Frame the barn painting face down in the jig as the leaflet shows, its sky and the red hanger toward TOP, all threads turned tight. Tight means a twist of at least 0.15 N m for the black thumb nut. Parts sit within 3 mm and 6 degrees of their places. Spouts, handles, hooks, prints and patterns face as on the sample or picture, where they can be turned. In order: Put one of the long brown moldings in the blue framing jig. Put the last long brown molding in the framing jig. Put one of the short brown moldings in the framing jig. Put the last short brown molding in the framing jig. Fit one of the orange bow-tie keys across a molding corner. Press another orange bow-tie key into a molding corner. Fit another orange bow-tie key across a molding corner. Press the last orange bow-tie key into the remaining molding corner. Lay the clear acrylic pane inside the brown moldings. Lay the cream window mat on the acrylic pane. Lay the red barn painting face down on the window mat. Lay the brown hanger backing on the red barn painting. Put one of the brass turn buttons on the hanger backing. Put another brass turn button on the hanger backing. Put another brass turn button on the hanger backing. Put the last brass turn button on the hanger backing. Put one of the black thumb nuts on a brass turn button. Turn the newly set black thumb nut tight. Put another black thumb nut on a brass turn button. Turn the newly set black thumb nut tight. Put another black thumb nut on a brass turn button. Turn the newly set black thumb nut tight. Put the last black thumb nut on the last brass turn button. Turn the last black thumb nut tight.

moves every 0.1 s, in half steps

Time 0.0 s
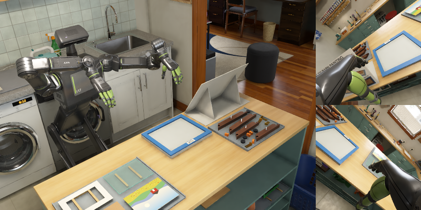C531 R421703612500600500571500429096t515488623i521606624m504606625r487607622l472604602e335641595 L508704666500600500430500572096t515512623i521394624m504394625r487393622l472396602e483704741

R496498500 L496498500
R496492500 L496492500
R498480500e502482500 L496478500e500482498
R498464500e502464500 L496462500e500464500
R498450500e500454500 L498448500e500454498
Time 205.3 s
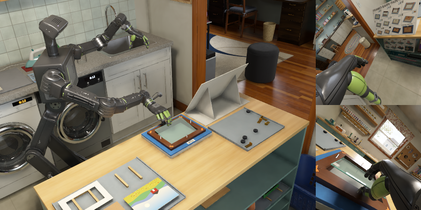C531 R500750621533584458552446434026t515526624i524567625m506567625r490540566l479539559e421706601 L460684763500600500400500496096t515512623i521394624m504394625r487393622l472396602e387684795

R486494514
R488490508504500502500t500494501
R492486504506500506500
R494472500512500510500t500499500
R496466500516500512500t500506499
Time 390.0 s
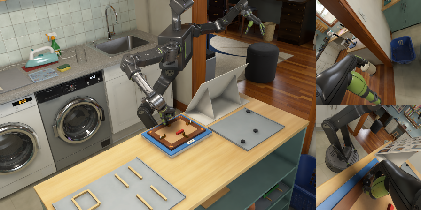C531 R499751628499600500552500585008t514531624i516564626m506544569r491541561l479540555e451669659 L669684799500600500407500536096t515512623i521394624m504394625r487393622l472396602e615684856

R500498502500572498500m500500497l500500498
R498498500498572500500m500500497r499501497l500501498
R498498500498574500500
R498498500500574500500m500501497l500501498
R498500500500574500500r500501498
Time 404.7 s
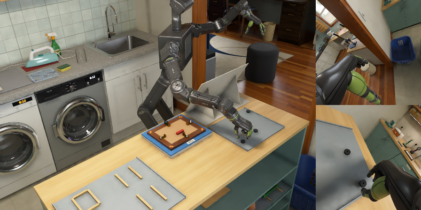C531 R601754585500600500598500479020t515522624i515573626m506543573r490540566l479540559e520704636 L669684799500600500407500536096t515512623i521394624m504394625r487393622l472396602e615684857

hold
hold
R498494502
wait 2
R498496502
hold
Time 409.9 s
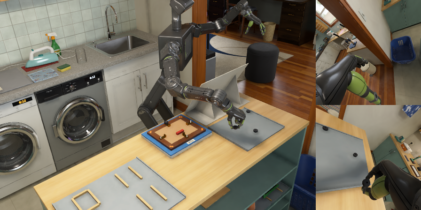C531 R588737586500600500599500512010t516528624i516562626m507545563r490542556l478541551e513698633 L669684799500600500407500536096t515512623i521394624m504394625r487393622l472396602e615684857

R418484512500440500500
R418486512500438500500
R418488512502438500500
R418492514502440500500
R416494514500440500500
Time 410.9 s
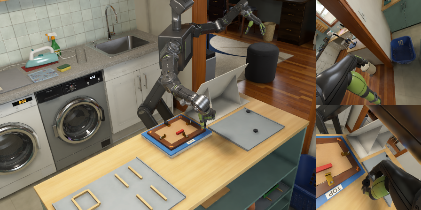C531 R548736591500600500538500593010t516528624i516562626m507545563r490542556l478541551e509690632 L669684798500600500407500536096t515512623i521394624m504394625r487393622l472396602e615684857

R438502510500454500500e478464497
R436502510500456500500e474466499
R432510512500454500500e470470499
R428520512500448500500e468478501
R438530510500456502500
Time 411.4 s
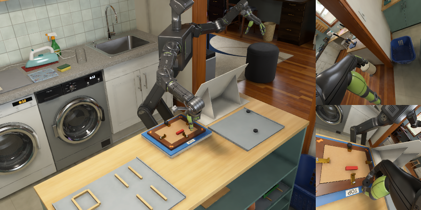C531 R530739593501600500494500600010t516528624i516562626m507545563r490542556l478541551e500682631 L669684799500600500407500536096t515512623i521394624m504394625r487393622l472396602e615684857

R462538507500472502500
R482530506
R494512504500496500500
R498500502
hold
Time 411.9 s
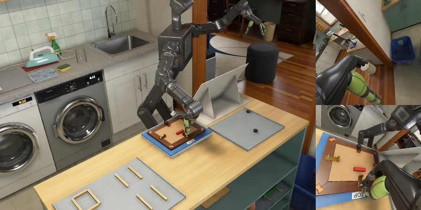C531 R527745593500600500486500599010t516528624i516562626m507545563r490542556l478541551e498682631 L669684798500600500407500536096t515512623i521394624m504394625r487393622l472396602e615684857

hold
hold
R498502502
R498508502
R496510502
R496506502
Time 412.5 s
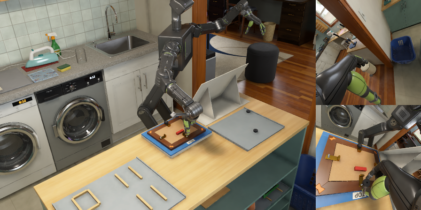C531 R527746593500600500486500599010t516528624i516562626m507545563r490542556l478541551e499683631 L669684798500600500407500536096t515512623i521394624m504394625r487393622l472396602e615684857

R498504502
R500502504t501512497i501489497r500501500
R500502504
hold
R500500504
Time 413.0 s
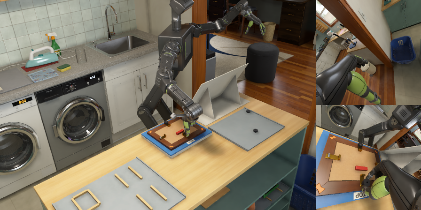C531 R527748593500600500486500599010t516529624i515563626m507545563r490543556l478541551e499683631 L669684798500600500407500536096t515512623i521394624m504394625r487393622l472396602e615684857

hold
R498500504
R496500502
R498500502
R500502502
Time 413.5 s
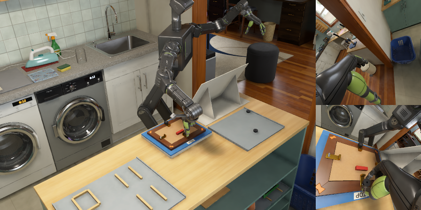C531 R527748593500600500486500599010t516529624i515563626m507545563r490543556l478541551e499683631 L669684799500600500407500536096t515512623i521394624m504394625r487393622l472396602e615684857

hold
R498500502
R498500502
R498502502
R498504502
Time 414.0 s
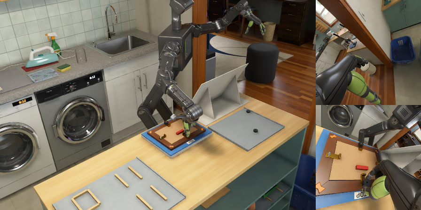C531 R527749593500600500486500599010t516529624i515563626m507545563r490543556l478541551e500684631 L669684798500600500407500536096t515512623i521394624m504394625r487393622l472396602e615684857

R498506504
R498506504
R498504502
hold
hold
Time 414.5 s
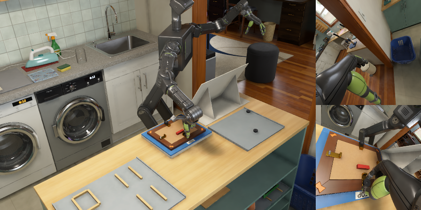C531 R527751593500600500486500599010t516529624i515562626m507545563r490543556l478541551e500685631 L669684798500600500407500536096t515512623i521394624m504394625r487393622l472396602e615684857

R500498504500516500500t500514496i502486495
R500498502500536500500t500517495i503483494
R498498502500564500500t501518495
R498498502498588500500
R500498502498600500500
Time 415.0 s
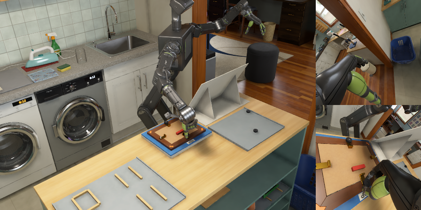C531 R527751593500600500529500596009t515529624i516562626m507545563r490543556l478541551e494682632 L669684798500600500407500536096t515512623i521394624m504394625r487393622l472396602e615684857

R500498502500604498500
R500498502500604498500
R500498500498604498500e423440534
R498498500498604500500
R498498500500604498500e425462546
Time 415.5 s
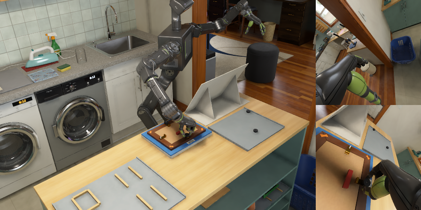C531 R527751593499600500591501540009t516529624i516562626m507545563r490543556l478541551e474668640 L669684799500600500407500536096t515512623i521394624m504394625r487393622l472396602e615684857

R496500502500602500500e429476548
R498498502498596498500
R500498502498562498500
R500498502
hold
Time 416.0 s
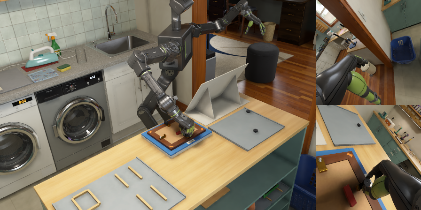C531 R527751594500600500594500467009t515530624i516562626m507545563r490543556l478541551e465661647 L669684799500600500407500536096t515512623i521394624m504394625r487393622l472396602e615684856

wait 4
R500500500
hold
hold
hold
R498498500500494500500t502513496i502487496
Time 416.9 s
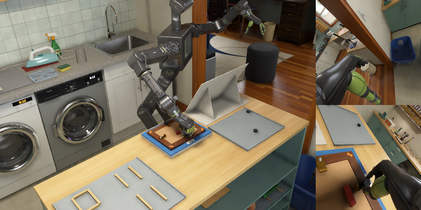C531 R527751593500600500595500468009t515529624i516562626m507545563r490543556l478541551e465661647 L669684799500600500407500536096t515512623i521394624m504394625r487393622l472396602e615684856

R496498500500480500500t501504499i501496499
R498500500500446502500t500499500i500501500
R498500502500412502500t499497500i500503500
R500498502500396500500t499496500i500503500
R500498502500394500500t499497500
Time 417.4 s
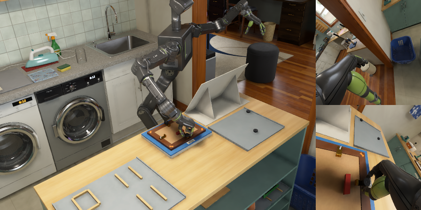C531 R527751593500600499597501524014t516527624i516566626m507545563r490543556l478541551e470671642 L669684799500600500407500536096t515512623i521394624m504394625r487393622l472396602e615684857

R500498504502394500500t499500500
R500496504502394500500
R500496504500394502500i500501499m500499505r500500503l501498502
R498496506500394502500m500498507r500499504l501498505
R498496506500394502500m500498507l500499505
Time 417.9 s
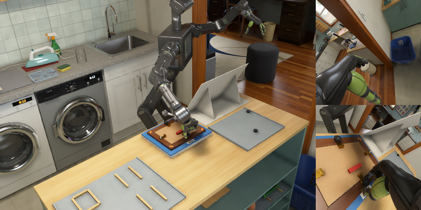C531 R527751593500600500534500594014t515526624i516568625m507544567r490542559l479540553e493680632 L670684798500600500407500536096t515512623i521394624m504394625r487393622l472396602e615684857

R498498504500400502500i499500500m500500506r500497504l500500503
R498498502500436502500m500500502r500498504l500500502
Rm500500502r500499505
Rm499500502l500500502
hold
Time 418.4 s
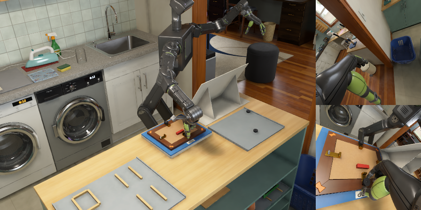C531 R527751593500600500488500599014t515526624i515568625m507543573r490540565l478539557e501683631 L669684798500600500407500536096t515512623i521394624m504394625r487393622l472396602e615684857

Rt500504500i500496500l501500502
R500498504500502500500
R498498504500506500500t500504500i500495500
R498498504500518500500t500499500i501495500
R498498502500534500500t500503499i500497499
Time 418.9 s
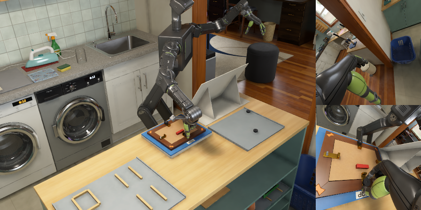C531 R527751593500600500494500600010t515528625i515564626m506543574r490540566l479539559e501683631 L669684798500600500407500536096t515512623i521394624m504394625r487393622l472396602e615684857

R498498502500562500500t501508498i501494498m500500499r500500498l500500499
R498498502498588500500t501513497i501490497m500500497r500500497l500500497
R498496502498598500500t502513497i501489497
R496496502500602498500m500500497r500500497l501501497
R498496502500602498500t503513497i502488497m500500497r500500497e411462530
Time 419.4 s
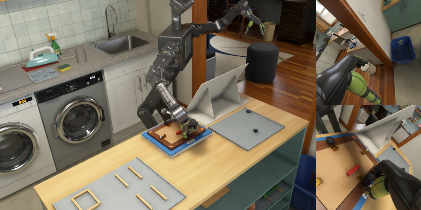C531 R527751593499600500564501577008t514530624i515563625m506543571r490540563l479540556e486677634 L669684798500600500407500536096t515512623i521394624m504394625r487393622l472396602e615684857

R498498502498602498500m500500497l501501498
R498498502498602498500i502488496m500500497r500500497l500500498
R496498502498602498500
R498498502500602500500m500500497r500501497l500500498e439460544
R498498502500594500500
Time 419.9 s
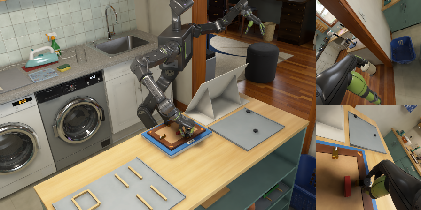C531 R527751593499600501600501494008t515531624i516564625m506544567r490540559l479540553e466667645 L669684799500600500407500536096t515512623i521394624m504394625r487393622l472396602e615684856

R500496502498562498500t503511496m500500497r500501498l500501498e475474523
hold
hold
Rm500501499r500501499
hold
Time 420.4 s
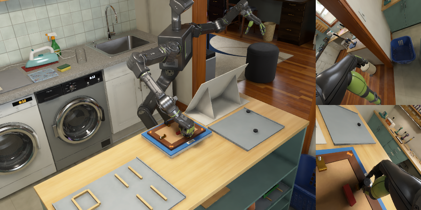C531 R527751593500600500595500468008t516530624i516563625m506544563r490542556l478541551e463663648 L669684798500600500407500536096t515512623i521394624m504394625r487393622l472396602e615684857

hold
R498496504t502512497r499501499
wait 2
R498496502500494500500t502510498i501491498
R498496504500480500500t500504499i500496499
R500496504500446500500t500499500i500501500
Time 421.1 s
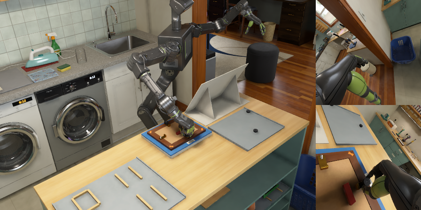C531 R527751593500600500596500471009t516531624i515564625m506545563r490543556l478541551e463665648 L669684798500600500407500536096t515512623i521394624m504394625r487393622l472396602e615684857

R500496504500412500500t500497500i501502500
R500496502500396500500i501501500
R500496502500394500500
R500498504502394502500
R500498504500394502500m500500501r500499501l500500501
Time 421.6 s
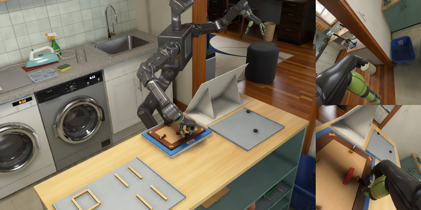C531 R527751593500600500581500559013t516527624i516567625m506545563r490543556l478541551e478676637 L669684798500600500407500536096t515512623i521394624m504394625r487393622l472396602e615684857

R500496504500394502500t500499500m500499503r500498502
R498498506500394502500i499500500m500499505r501498503l501498503
R498498506502392502500r500500502
R498498504502400502500t499499500r500500502l501499504
R498498502500438502500m500500502r500500504l500500504
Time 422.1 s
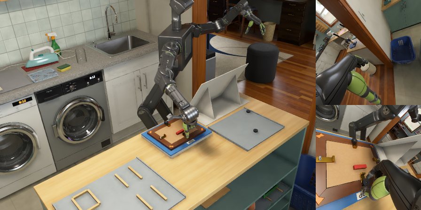C531 R527751593501600500497500600014t516526624i515567625m506543568r490541559l479540554e500681631 L669684798500600500407500536096t515512623i521394624m504394625r487393622l472396602e615684857

R498498502498476502500m500500502
Ri500501500m500500502r500500503
Rm500500502r500500502l500500502
Rm500500502r500500502
Rm500500502r500500502
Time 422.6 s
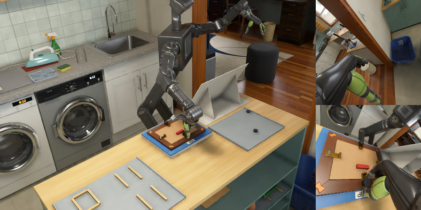C531 R527751593500600500487500599014t515526624i515568626m506543571r490540564l478540559e501682631 L669684799500600500407500536096t515512623i521394624m504394625r487393622l472396602e615684857

R498500504m500500502r500500502
Rm500500502l501499501
Rm500500502
hold
Rm500501502
Rm500501501
R500498502500502500500t500504500i500495500
R500498502500504500500
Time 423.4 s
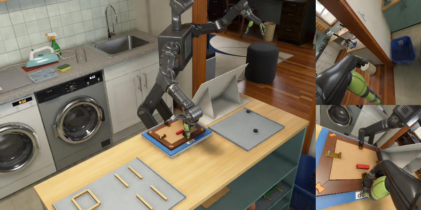C531 R527751593500600500488500599014t515527624i515567626m506543574r490540566l479539560e501682631 L669684798500600500407500536096t515512623i521394624m504394625r487393622l472396602e615684857

R498496502500512500500t500504500i500494500
R498496502500524500500t500501500i500498500
R498498502500548500500t501506499i501494498m500500499r500500499l500500499
R498498502498576500500t502511497i502489496m500500497r500500497l500500497
R498498502498594498500t502513496i502487496l501500497
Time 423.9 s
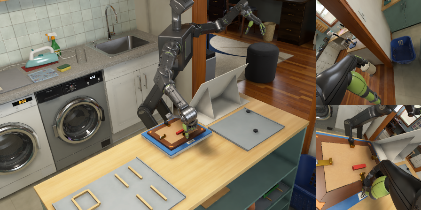C531 R527751593499600500523501597009t514529624i516563625m507544573r490540565l479539559e496681632 L670684798500600500407500536096t515512623i521394624m504394625r487393622l472396602e615684857

R498496502500600498500m500500497r500500497
R498496502500602498500t502512497m500500497r500500497l501501497
R498496502500602498500t503512497m500500497e407468536
R498496502498604500500m500500497r500500497l500500498
R498496502498604500500m500500497r500500497l500500498
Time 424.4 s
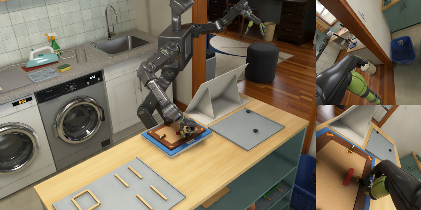C531 R527751593499600500592501540009t514530624i516563625m507544568r490540560l479539555e474673640 L669684799500600500407500536096t515512623i521394624m504394625r487393622l472396602e615685856

R496496502498602498500
R496498502498602498500m500500497r500501498l500501498
R498496502498578498500
R498496504498538498500
Rm500501498r499501499l500501499
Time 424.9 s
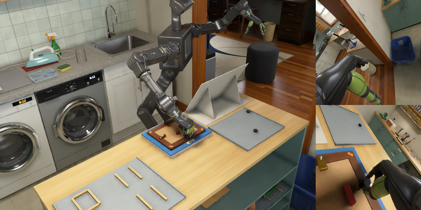C531 R527751593500600500595500469009t514530624i516563625m507544564r491541558l479540552e463663648 L669684799500600500407500536096t515512623i521394624m504394625r487393622l472396602e615684856

R500496502500502500500t503510498i501489497
Rt503506499i501493498l500501499
Rt502505499i500495499m500500501r500501500
Rm500500502r500501501l500500501
hold
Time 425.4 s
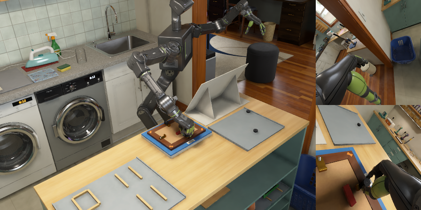C531 R527751593500600500595500467010t515529624i515564626m507545564r490542557l478541551e463663648 L669684798500600500407500536096t515512623i521394624m504394625r487393622l472396602e615684856

R498496504500498500500t501504499i500496499m500500501r500500501
R498498504500492500500t500501500i500498500m500500499r500500499l500500499
R498498502500480500500t500499500i500501500
R500498502500446500500t500496500i500503500r500500499
R500498502500414500500
